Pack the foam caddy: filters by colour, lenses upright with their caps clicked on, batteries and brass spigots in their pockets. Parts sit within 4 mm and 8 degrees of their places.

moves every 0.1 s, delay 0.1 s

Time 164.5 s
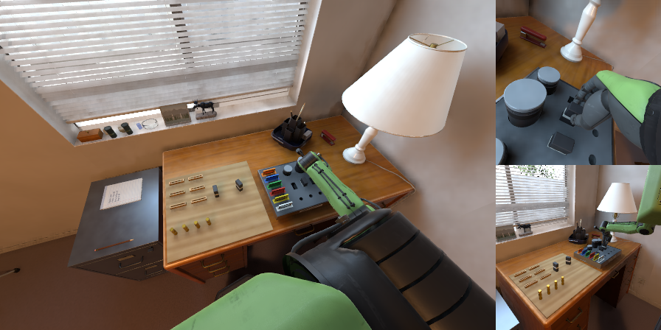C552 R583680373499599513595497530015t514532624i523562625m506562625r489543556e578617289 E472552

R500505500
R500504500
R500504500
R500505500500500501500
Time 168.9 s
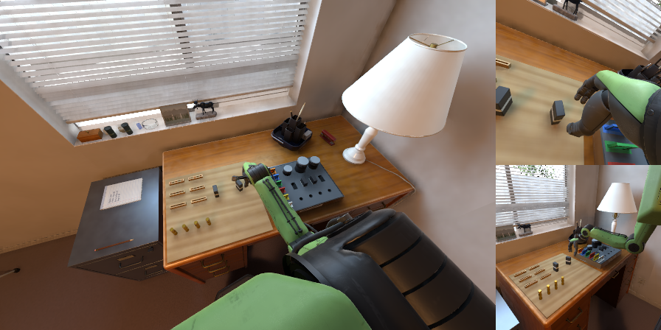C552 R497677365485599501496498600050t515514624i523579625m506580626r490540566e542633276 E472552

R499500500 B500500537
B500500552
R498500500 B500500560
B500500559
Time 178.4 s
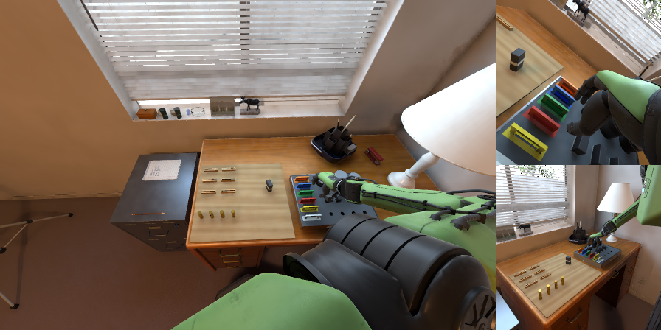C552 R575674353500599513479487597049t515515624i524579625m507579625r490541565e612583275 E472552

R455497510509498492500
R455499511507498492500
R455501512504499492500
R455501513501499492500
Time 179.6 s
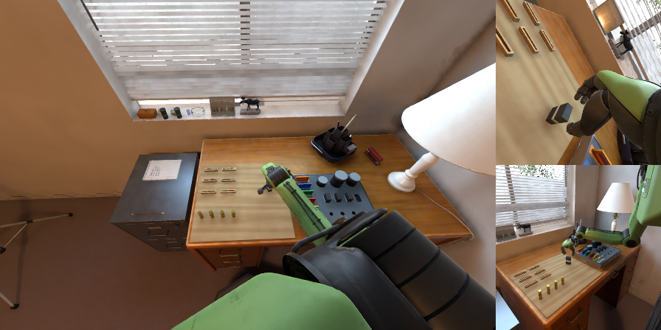C552 R527679366527595512462499592050t515514624i524579625m507579625r490541566e561630275 E472552

hold
hold
R500510501
R501520501499500501500t500504500i500496500m500496500
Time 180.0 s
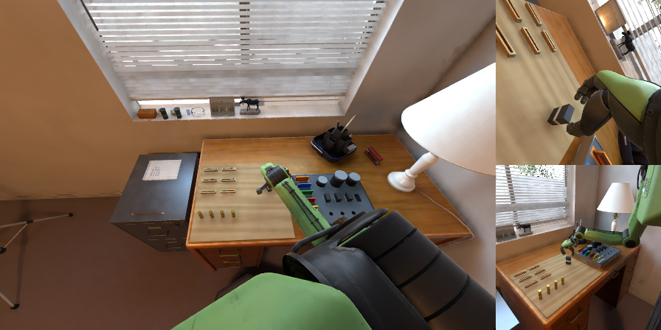C552 R526680366527596512461499592050t515514624i524579625m507579625r490541566e560630275 E472552

R501520500t500505500i500495500m500495500
R500514500t500505500i500495500
R500508500t500504500i500496500m500495500
R500503500500500500500t500504500i500496500m500496500
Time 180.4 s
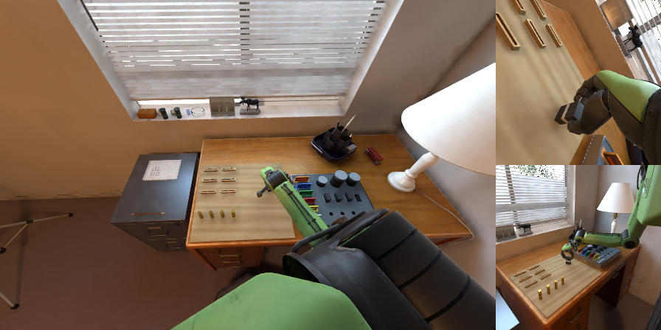C552 R526687366526596511461500592039t515520624i524573625m507574625r490541566e558631275 E472552

Rt500504500i500496500m500496500
Rt500499500i500496500m500501500
Rt500504499i500499500m500498500
Rt501511498i499497499m499496499r500500497
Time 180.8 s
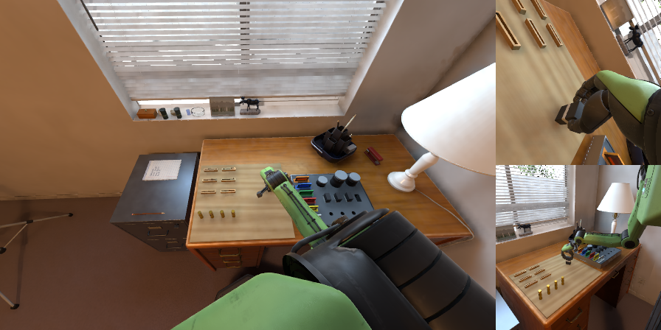C552 R526687366526596511461500592036t515520625i524571625m507572625r490541566e558631275 E472552

Rt501516497i499495499m499493498
Rt501514497i499494499r500500497
R500498501t501514497i499492499m500492498r500500497
R500493504501500500500
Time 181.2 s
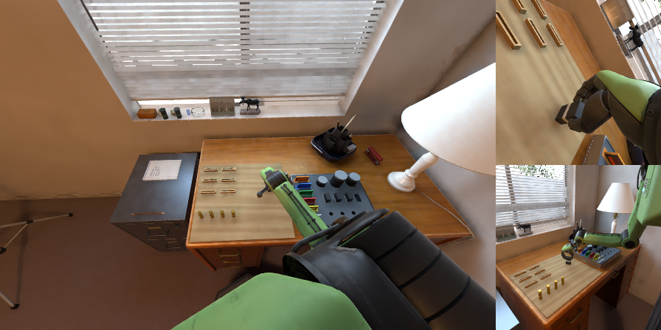C552 R527687366526596511461500592033t515523624i524571625m506571625r490541562e558631275 E472552

R501485509504500501500r500500497
R509476519508501501500r500501497
R518470526511502502500
R526468529512503502500t500514497r500501498
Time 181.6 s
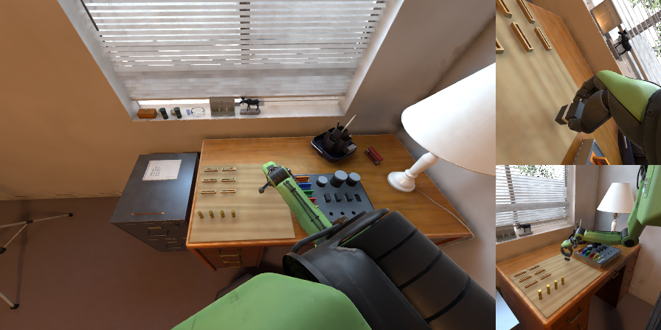C552 R530678374525595521463490592033t515523624i523571626m506571625r490541558e563628278 E472552

R533469527512503501500
R537469525511503501500r500501498
R540470522511502500500
R543471520510502499500
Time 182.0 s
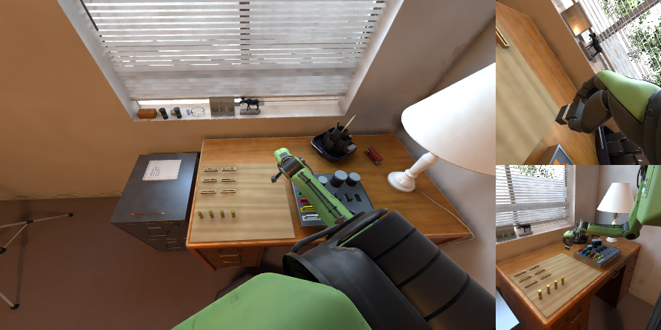C552 R545665386524590535467474591033t515523624i523571626m506571625r490543556e577620282 E472552

R544472518508502498500
R546473516507502498500
R547475514506501497500
R548476512504501496500
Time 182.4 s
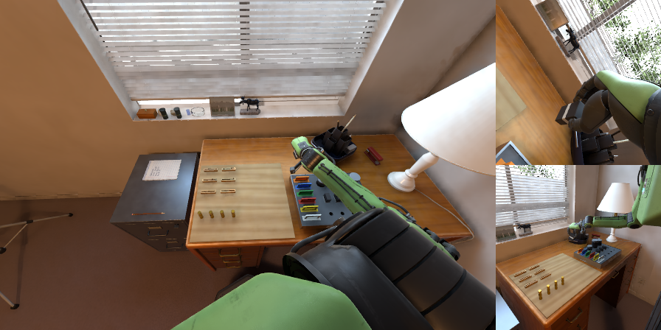C552 R565653393528586544468465588033t515523624i523571626m506571625r490543556e593606285 E472552

R548478510503502496500
R550479509502502496500
R550481507501502495500
R551483505499503495500
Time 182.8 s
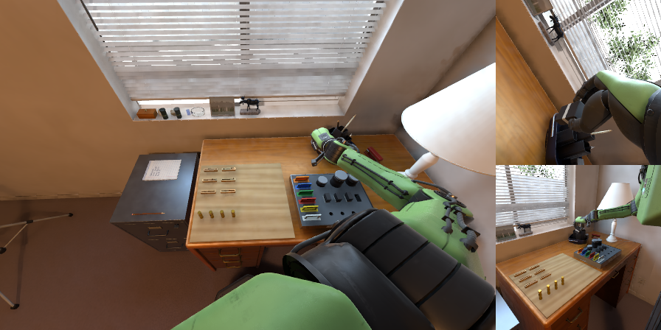C552 R587644397534582546468465588033t515523624i523571626m506571625r490543556e604588289 E472552

R551486502498504496500
R552490499497505496500
R552494496496505497500
R551502489494506499500
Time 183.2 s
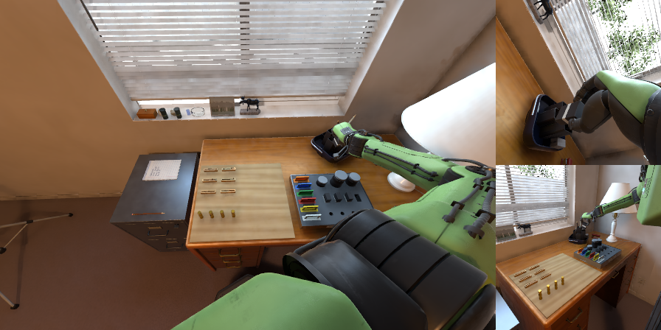C552 R610640397541582540472470591033t515523624i523571626m506571625r490543556e609572292 E472552

R547510482492507501500
R538520474491506502500
R529527469491506504500
R521532464491506505500
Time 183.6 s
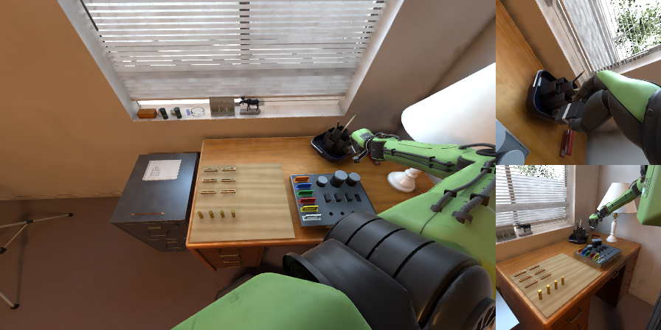C552 R626646388541587528480479596033t515523624i523571626m506571625r490543556e610565293 E472552

R514533462492505505500
R510533460492504505500
R507533458492504505500
R504533457493504505500
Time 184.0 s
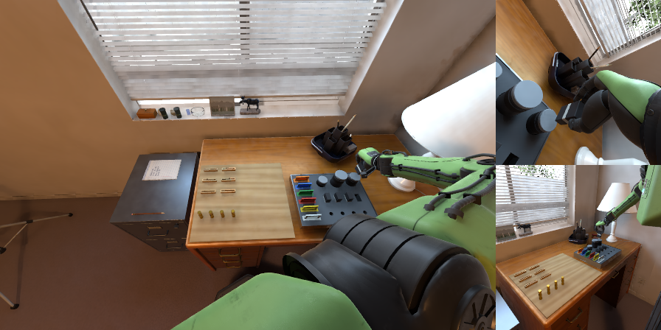C552 R632663369535593512489491599033t515523624i523571626m506571625r490543556e612568288 E472552

R502531457493504505500
R500527461494504505500
R500523468495503504500
R500514481497502502500
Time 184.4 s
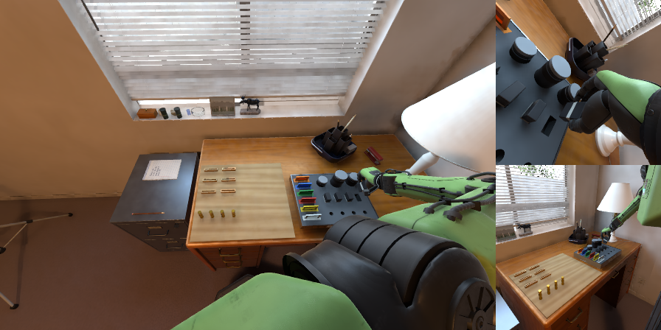C552 R633675353529596503495499600034t514522624i523571626m506571625r490543556e614572281 E472552

R500506490
hold
hold
R499499500
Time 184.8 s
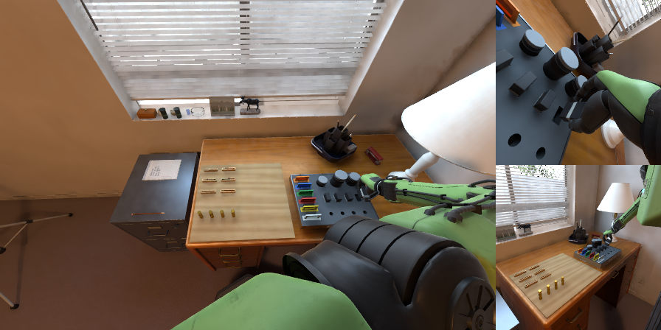C552 R633676350529596501495500600034t514522624i523571626m506571625r490543556e614573280 E472552

Rt503515497m500494498
R500498499499500500500
R502492498497499500500
R505488497494498500500
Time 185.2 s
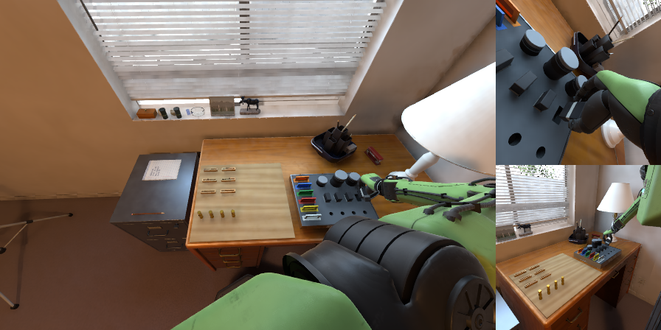C552 R633675349529596499495502600034t515522624i523572626m507571625r490543556e614570281 E472552

R511490492491497503500
R518493485489498508500
R525494477490500511500
R529494470492502511500
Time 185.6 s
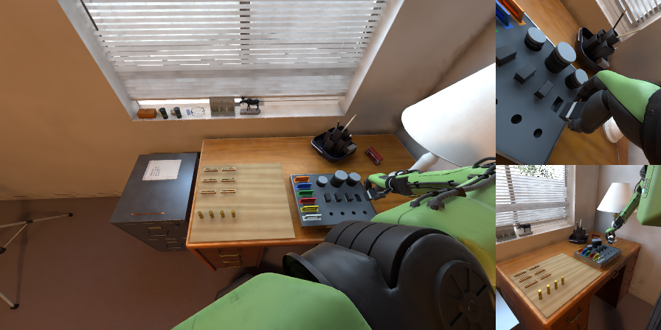C552 R640672343519597486491516598034t515522624i523572626m507571625r490543556e613563287 E472552

R531495464495505510500
R531497462497508507500
R530501462498509503500
R528504464499509499500
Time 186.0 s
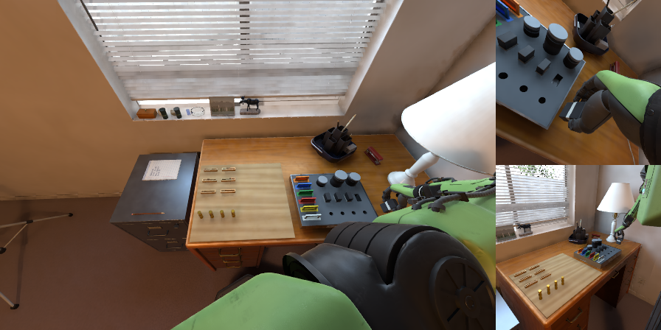C552 R653671327507598480499520598034t515522624i523572626m507571625r490543556e615567279 E472552

R523507470499508496500
R515509478500507495500
R507506488500504496500
hold
